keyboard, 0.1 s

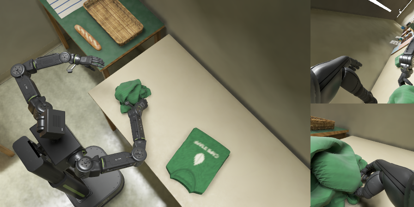R -189 1998 875, -32 87 39, 77 0 64, 30, tips 13 18 105, 18 61 105, 3 61 105, -10 61 102, -23 63 92. L -421 1708 986, 70 71 -13, -70 71 13, 81, tips 13 10 103, 18 -89 104, 3 -90 105, -11 -90 102, -24 -88 86. Base. Camera 2030, -4 92 40, 100 4 0

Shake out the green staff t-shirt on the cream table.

R> x1
